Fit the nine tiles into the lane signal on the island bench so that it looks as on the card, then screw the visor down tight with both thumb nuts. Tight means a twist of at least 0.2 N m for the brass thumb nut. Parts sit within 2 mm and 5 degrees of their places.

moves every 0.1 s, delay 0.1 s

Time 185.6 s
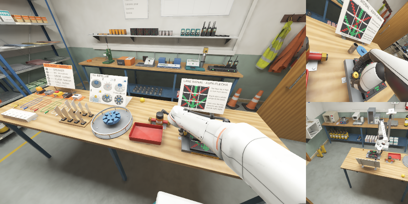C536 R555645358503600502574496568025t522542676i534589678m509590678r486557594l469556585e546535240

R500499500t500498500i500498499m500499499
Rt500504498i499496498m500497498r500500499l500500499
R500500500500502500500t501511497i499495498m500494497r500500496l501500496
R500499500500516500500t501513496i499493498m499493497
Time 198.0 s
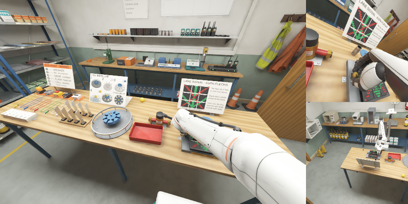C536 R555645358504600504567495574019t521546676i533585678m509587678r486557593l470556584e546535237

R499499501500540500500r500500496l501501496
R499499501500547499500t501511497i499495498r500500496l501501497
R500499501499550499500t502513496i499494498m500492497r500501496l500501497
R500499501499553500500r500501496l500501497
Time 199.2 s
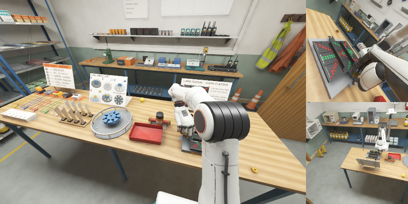C536 R555645358503600495519494402015t522548675i534585678m509585678r486560580l469560572e543550296

R501499498501552502500
R501499498501550502500
R500499499501541501500t500508498i498495498m500496498
R499498499502523501500t500502500i500499500m500499500
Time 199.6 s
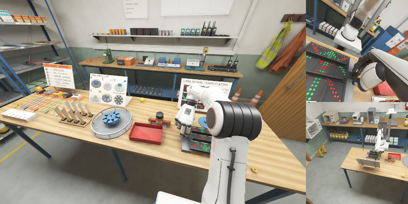C536 R555645358498600494442494419015t522548675i534584678m509584677r486560580l469559572e553551296

R499497499502501501500t500499500i500501500m500501500
R499496499502478501500i500502500m500502500
R499497500501461501500t500499499i500502500m500503500
R498499500500453500500t500499499i500503500m500503500
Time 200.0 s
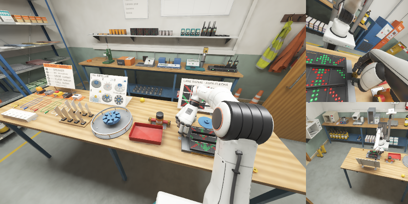C536 R555644358497600496437495423020t523545676i534586678m509585677r486560580l469559572e554550295

R498500500500449499500t499493500i500508500m500509500r500499502l500499502
R499500499500448499500t499491501i499511500m500509500r500496505l501496504
R500500499499447499500t499494501i499509500m500507500r500498508l500498506
R500500499499446499500t500497501i499503500l501499504
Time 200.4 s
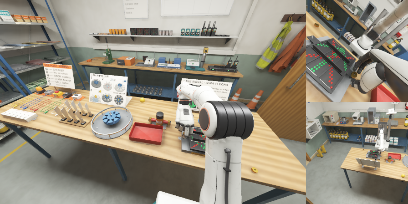C536 R555644359499600496503496400034t522539676i534595678m509594677r486559582l469558574e546550296

R500498499499446498500i500499500r500500503l501499508
R500498498500446498500m500501500r500500503l501499506
R500498498500446499500r500500503
R501499498500447499500r500500503l500500502
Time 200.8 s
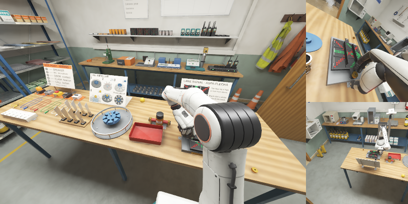C536 R555644358503600496574495433040t521536677i534597678m509597677r486557589l470555583e539543284

R501499498500448499500t500504500i500497500m500497500r500499504
R500499498500447499500t500510500i500491500m500491500
R500499498501453499500t500512500i500488500m500489500r500500502l501500500
R500499498501473500500t500507500i500492500m500493500
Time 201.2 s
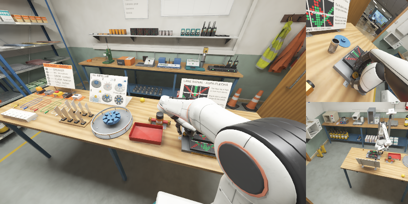C536 R555645358505600499600495505032t522540677i534594678m509594678r486557593l469555585e541536262

R500499499501491500500t500504498i499498499m500499499r500501499l501500499
R500499500t500509497i499497498m500497498r500500496l500500496
Rt501515495i499494498m500494497r500500496l501500496
Ri499494498r500500496l501501496
